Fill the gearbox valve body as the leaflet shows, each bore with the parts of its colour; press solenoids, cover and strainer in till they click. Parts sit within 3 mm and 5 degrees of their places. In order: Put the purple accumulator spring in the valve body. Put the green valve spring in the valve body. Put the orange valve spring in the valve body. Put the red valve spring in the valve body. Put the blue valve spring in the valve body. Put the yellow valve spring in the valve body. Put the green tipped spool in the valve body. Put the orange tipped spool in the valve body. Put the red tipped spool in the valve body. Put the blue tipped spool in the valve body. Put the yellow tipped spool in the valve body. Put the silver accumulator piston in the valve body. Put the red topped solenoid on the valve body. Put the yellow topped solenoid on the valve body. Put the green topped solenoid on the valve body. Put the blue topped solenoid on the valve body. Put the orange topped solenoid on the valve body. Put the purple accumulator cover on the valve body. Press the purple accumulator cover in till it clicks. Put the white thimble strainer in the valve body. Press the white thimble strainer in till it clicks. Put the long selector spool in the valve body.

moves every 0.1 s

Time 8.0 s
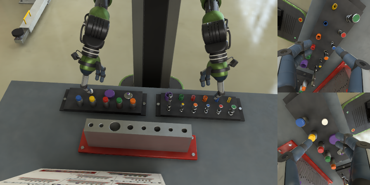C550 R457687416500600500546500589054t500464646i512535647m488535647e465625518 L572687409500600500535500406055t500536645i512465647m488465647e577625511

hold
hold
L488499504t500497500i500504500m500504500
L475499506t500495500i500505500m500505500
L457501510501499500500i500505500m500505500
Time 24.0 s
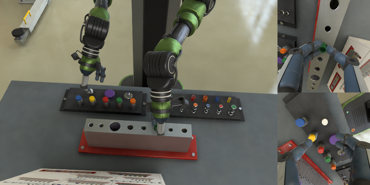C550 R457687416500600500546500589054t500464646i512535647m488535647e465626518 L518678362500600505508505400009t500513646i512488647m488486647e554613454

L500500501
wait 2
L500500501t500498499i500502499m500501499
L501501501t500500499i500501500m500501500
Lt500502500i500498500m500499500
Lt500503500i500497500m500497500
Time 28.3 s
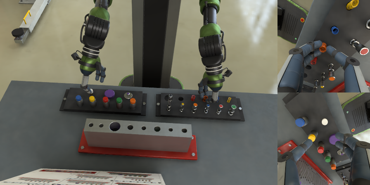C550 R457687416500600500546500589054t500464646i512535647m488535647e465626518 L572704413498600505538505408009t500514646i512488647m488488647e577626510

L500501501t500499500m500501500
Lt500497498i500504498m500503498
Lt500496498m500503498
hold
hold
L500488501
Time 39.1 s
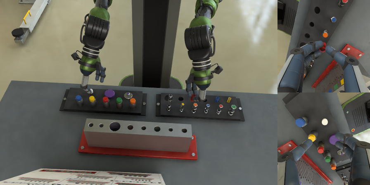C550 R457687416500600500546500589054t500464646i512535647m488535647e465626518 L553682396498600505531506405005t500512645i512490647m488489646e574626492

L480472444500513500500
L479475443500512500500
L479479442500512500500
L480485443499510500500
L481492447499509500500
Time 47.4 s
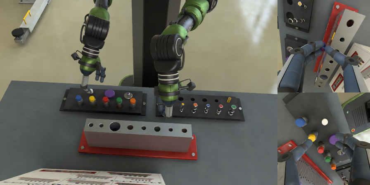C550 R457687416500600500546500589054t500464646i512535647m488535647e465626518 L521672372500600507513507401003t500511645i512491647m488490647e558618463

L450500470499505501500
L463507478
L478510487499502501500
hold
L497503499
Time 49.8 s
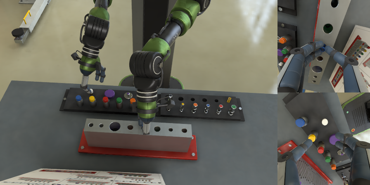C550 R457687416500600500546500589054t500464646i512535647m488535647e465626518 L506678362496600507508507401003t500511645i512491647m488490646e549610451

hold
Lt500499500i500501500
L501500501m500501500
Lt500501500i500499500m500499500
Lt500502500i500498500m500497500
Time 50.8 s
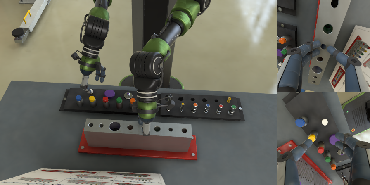C550 R457687416500600500546500589054t500464646i512535647m488535647e465626518 L507679362496600507508507401017t500517645i512484647m488483647e549610451

Lt500500501i500500499m500501500
L504492503t500499500i500501500m500501500
L510485506500499501500t500499500i500501500
L526484514500498500500
L543488523500497500500
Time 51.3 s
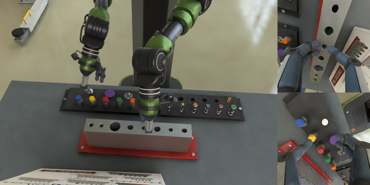C550 R457687416500600500546500589054t500464646i512535647m488535647e465626518 L509675364496600506508507401017t500517646i512483647m488484647e551612454

L555496531500495500500
L561500533500494500500
L562504534501493499500
L562505533501493499500
L561507533501493499500
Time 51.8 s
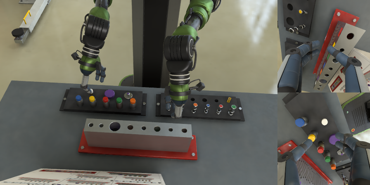C550 R457687416500600500546500589054t500464646i512535647m488535647e465626518 L531675375495600506516507401017t500517646i512484647m488484647e565622471

L561509533501493499500
L561510534501492499500
L561511534501492498500
L561512534501492498500
L561514533501492498500
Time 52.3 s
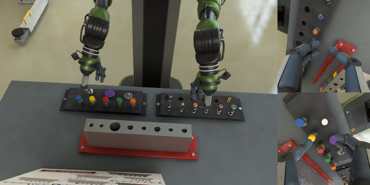C550 R457687416500600500546500589054t500464646i512535647m488535647e465626518 L556679389496600507526508404017t500517646i512484647m488484647e573626488

L560515532501492499500
L560517532501492499500
L559519532501493499500
L557523532500493499500
L553527530500494499500
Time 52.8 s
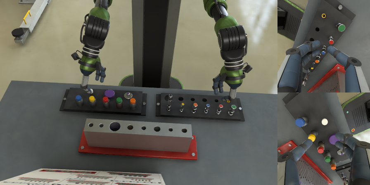C550 R457687416500600500546500589054t500464646i512535647m488535647e465626518 L583687404496600508538509408017t500517646i512484647m488484647e575627502

L547531527500495499500
L534532519
L520529512500498499500
L509520505
L503510503500499499500
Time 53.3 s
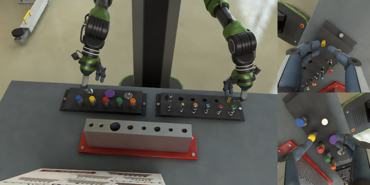C550 R457687416500600500546500589054t500464646i512535647m488535647e465626518 L597699412496600508542509410017t500517646i512484647m488484647e573626506

hold
hold
hold
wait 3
L499499500
hold
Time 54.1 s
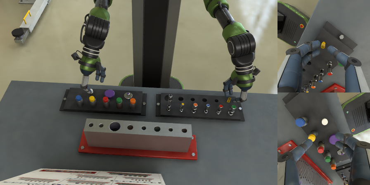C550 R457687416500600500546500589054t500464646i512535647m488535647e465626518 L597700412496600508543509410017t500517646i512484647m488484647e573626506

hold
hold
L500505501t500496500i500504500m500503500
L500510500t500495500i500505500m500505500
L500512500t500495500i500505500m500505500
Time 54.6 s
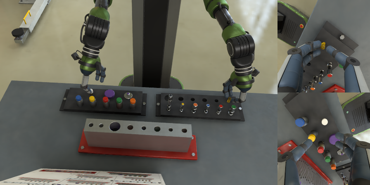C550 R457687416500600500546500589054t500464646i512535647m488535647e465626518 L597702411496600508543509410010t500514646i512487647m488487647e573626506

L500510500t500495500i500505500m500505500
L500506501t500495500i500505500m500505500
L500503501t500495500i500505500m500505500
Lt500495500i500506500m500505500
Lt500498499i500502499m500501499
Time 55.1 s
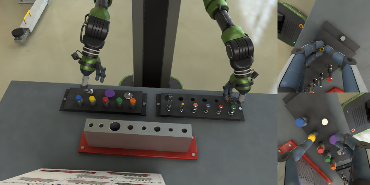C550 R457687416500600500546500589054t500464646i512535647m488535647e465626518 L597704411496600508543509410000t500509646i512492648m488492647e574626505

L500500501t500498499m500501499
Lt500498498
Li500502499
hold
L500494501
L500484501
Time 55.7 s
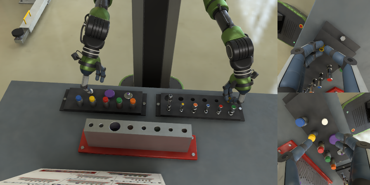C550 R457687416500600500546500589054t500464646i512535647m488535647e465626518 L597704411496600508543509410000t500508645i512491647m488492647e574626505

L494472497500501500500
L484462489500503500500
L471458480500504500500
L461460472500506500500
L454466467500507500500
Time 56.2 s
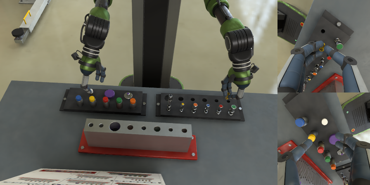C550 R457687416500600500546500589054t500464646i512535647m488535647e465626518 L589690406497600508539508408000t500508645i512491647m488492647e575626503

L451471465500508500500
L449474464500508501500
L448476464500509501500
L447477463500509501500
L447479463500509501500
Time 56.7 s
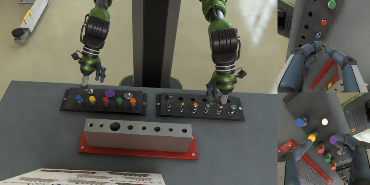C550 R457687416500600500546500589054t500464646i512535647m488535647e465626518 L568679390498600508528508404000t500508645i512491647m488492647e574626488

L447481462500509501500
L447483462500509500500
L446485462500509500500
L446487462499509500500
L447490462499508501500
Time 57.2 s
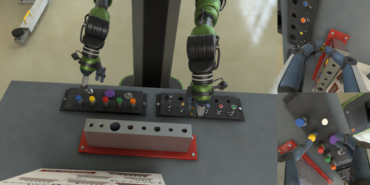C550 R457687416500600500546500589054t500464646i512535647m488535647e465626518 L546673374500600509515509402000t500508645i512491647m488492647e567622469

L449495463499507501500
L457501469500505501500
L469508478
L481510488500502501500
L492507495
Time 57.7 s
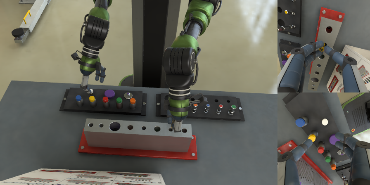C550 R457687416500600500546500589054t500464646i512535647m488535647e465626518 L530673362500600509508509401000t500508645i512491647m488492647e559615455

hold
L500500501499500500500
hold
hold
L501500500500500500500
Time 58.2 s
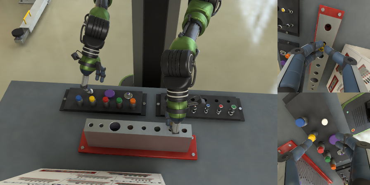C550 R457687416500600500546500589054t500464646i512535647m488535647e465626518 L529675361500600508508508401000t500508645i512491647m488492647e559614454

L501502499501500500500
L502504499
L501506500501500500500
L501508501
L500508501
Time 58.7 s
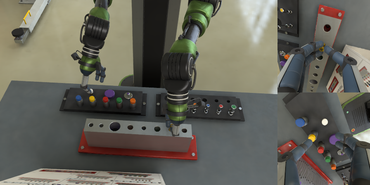C550 R457687416500600500546500589054t500464646i512535647m488535647e465626518 L529677360500600510508510401000t500508645i512491647m488492647e558614453

hold
hold
L501500501
hold
hold
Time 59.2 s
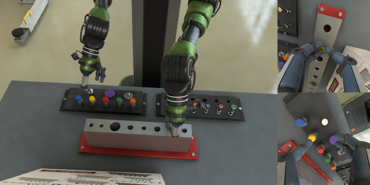C550 R457687416500600500546500589054t500464646i512535647m488535647e465626518 L529678360500600510508510401000t500508645i512491647m488492647e558614453

hold
L500500501
Lt500501500i500500499m500499500
Lt500505500i500496499m500495500
L501500501t500508501i500493500m500493500
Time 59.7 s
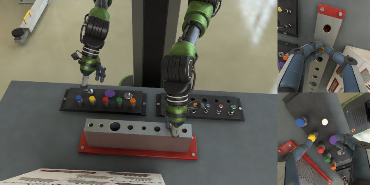C550 R457687416500600500546500589054t500464646i512535647m488535647e465626518 L529678360500600510508510401002t500510645i512491646m488491647e558614453

Lt500508500i500493500m500493500
Lt500505500
Li500498500m500498500
hold
hold
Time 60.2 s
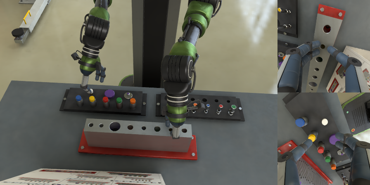C550 R457687416500600500546500589054t500464646i512535647m488535647e465626518 L529679360500600510508510401016t500517645i512484646m488484647e558614453

L501498501t500501500i500499500m500499500
L504489503t500507500i500493500m500493500
L510481506500499500500
L527482516500497500500
L546490526499495500500
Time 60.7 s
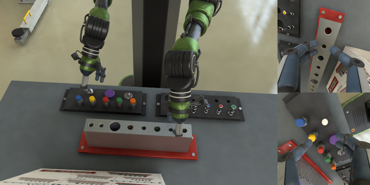C550 R457687416500600500546500589054t500464646i512535647m488535647e465626518 L532674362499600509509509401028t500523645i512478646m488478647e560615456

L559501533499493500500
L564508535499492500500
L565514536499491500500
L564517535499490499500
L563519535498490499500
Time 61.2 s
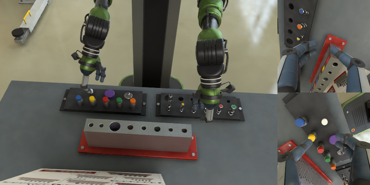C550 R457687416500600500546500589054t500464646i512535647m488535647e465626518 L555677374498600508519508402030t500524645i512477646m488477647e571623474

L562520534498490499500
L562522535498490499500
L562523534499491499500
L560524534499492499500
L556524531499493499500
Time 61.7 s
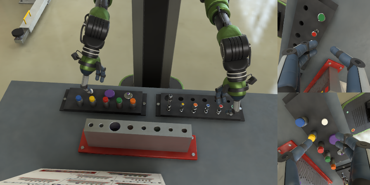C550 R457687416500600500546500589054t500464646i512535647m488535647e465626518 L583687390498600505533506406030t500524645i512477646m488477647e575626490

L543524525499495499500
L529521517499497499500
L515514509
hold
hold
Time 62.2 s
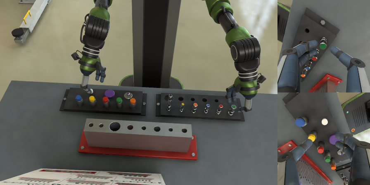C550 R457687416500600500546500589054t500464646i512535647m488535647e465626518 L596694397498600504538504407030t500524645i512477646m488477647e576627495

hold
hold
L500504501t500496500i500505500m500505500
L499509501500499500500
L499511501t500496500m500505500
L499510501t500496500i500505500m500505500
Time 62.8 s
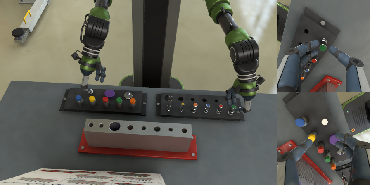C550 R457687416500600500546500589054t500464646i512535647m488535647e465626518 L596697397498600504538504408022t500521645i512481646m488482647e576627495

L500506501t500496500i500505500m500505500
L500503501t500496500i500505500m500505500
Lt500496500i500505500m500505500
Lt500496500i500505500m500505500
Lt500499499i500501499m500501499
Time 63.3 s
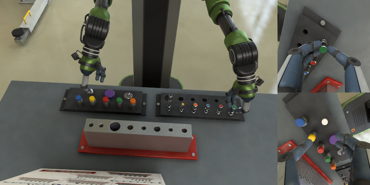C550 R457687416500600500546500589054t500464646i512535647m488535647e465626518 L596698397498600504539504408012t500516646i512487647m488487647e576627495

Lt500496498i500503498m500503498
Lt500494497i500504497m500505497
Li500504498m500505498
Li500504499
L500497501
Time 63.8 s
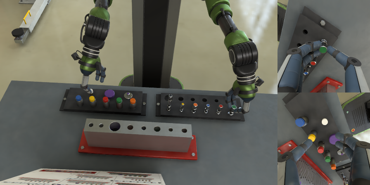C550 R457687416500600500546500589054t500464646i512535647m488535647e465626518 L596699397498600504539504408011t500515645i512487646m488487646e576627495

L500492501
L500483501
L496469499500501500500
L488454496500502500500
L476447490500504500500
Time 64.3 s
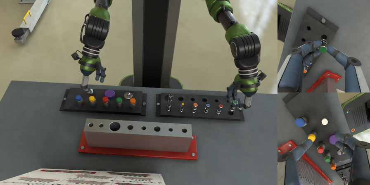C550 R457687416500600500546500589054t500464646i512535647m488535647e465626518 L593688396498600504537504407011t500515645i512487646m488487646e575627496

L464449485501505500500
L453457480501506500500
L445465477501507500500
L441472475500507500500
L439477474500507501500
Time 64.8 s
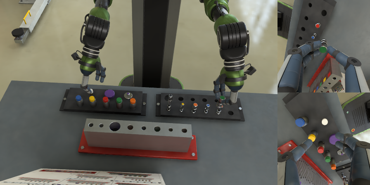C550 R457687416500600500546500589054t500464646i512535647m488535647e465626518 L573672387500600505529504404011t500515645i512487646m488487646e575626488

L438481474500508501500
L437484473500508501500
L437487473500508501500
L437490473500508501500
L436492473500508501500
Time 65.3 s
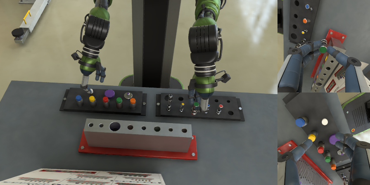C550 R457687416500600500546500589054t500464646i512535647m488535647e465626518 L547667375500600505518505402011t500515645i512487646m488487646e569623473

L436494473500507500500
L437497474499506500500
L439501475499506500500
L447505479499505501500
L460508484
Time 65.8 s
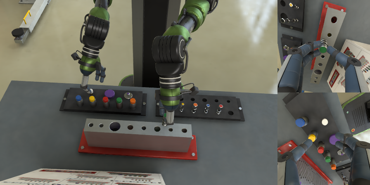C550 R457687416500600500546500589054t500464646i512535647m488535647e465626518 L522667363500600505509505401011t500515645i512487646m488487646e557616458

L476508490
hold
L497501499
hold
hold
L500500501
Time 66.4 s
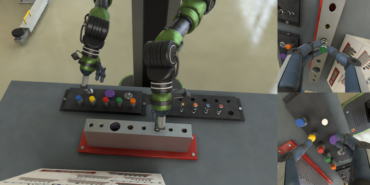C550 R457687416500600500546500589054t500464646i512535647m488535647e465626518 L518669361500600505508505400011t500515645i512487646m488487646e554613454

L500502501
L500504501
L501507501500501499500
L501511501
L501515501
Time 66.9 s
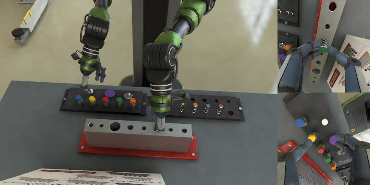C550 R457687416500600500546500589054t500464646i512535647m488535647e465626518 L518671361500600505508505400011t500515645i512487646m488487646e554613454

L501518501t500495499i500505498m500504499
L501519501
L501513501
hold
hold
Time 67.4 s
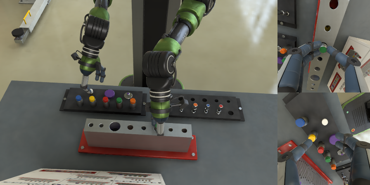C550 R457687416500600500546500589054t500464646i512535647m488535647e465626518 L518678361501600505508505400011t500515645i512487646m488487646e554613454

hold
hold
hold
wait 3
L501500502t500498499i500503499m500502499
L501501501t500499500i500501500m500501500
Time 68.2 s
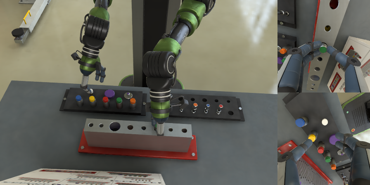C550 R457687416500600500546500589054t500464646i512535647m488535647e465626518 L518678362501600505508505400012t500516645i512487646m488487646e554613454

Lt500502500i500498500m500498500
L501500501t500503500i500497500m500497500
Lt500504500i500496500m500496500
Lt500506500i500493500m500492500
hold
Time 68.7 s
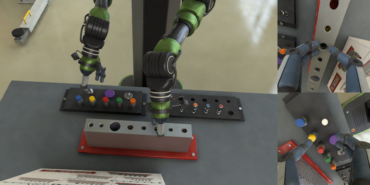C550 R457687416500600500546500589054t500464646i512535647m488535647e465626518 L518678362501600505508505400023t500521645i512481646m488481647e554613454

Li500495500m500495500
L501497502t500501500i500498500m500499500
L504490504500499500500
L509484509
L523485521500497501500
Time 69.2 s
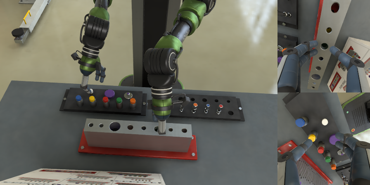C550 R457687416500600500546500589054t500464646i512535647m488535647e465626518 L519675363500600505508505400028t500523645i512478647m488479647e555614455

L537492533500496501500
L548501543500494500500
L551508546500493500500
L551513547501493500500
L550517546501492500500
